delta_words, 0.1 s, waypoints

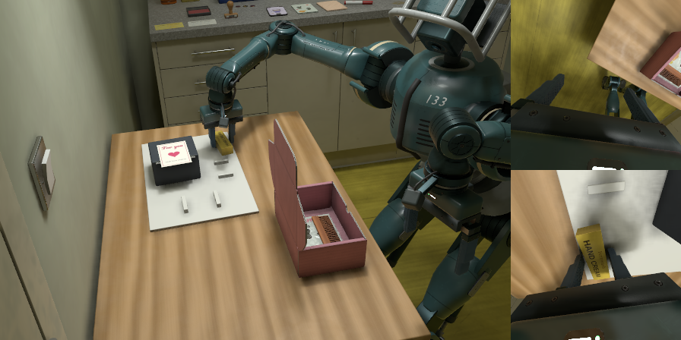R -130 732 1319, -7 98 20, -94 1 -35, 44. L 270 580 663, 0 100 0, -45 0 90, 110. Base. Camera 760, -2 54 84, 100 5 0

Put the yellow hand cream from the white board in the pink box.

R up 1 tipaway 0 close 15 L near 1 B500499500
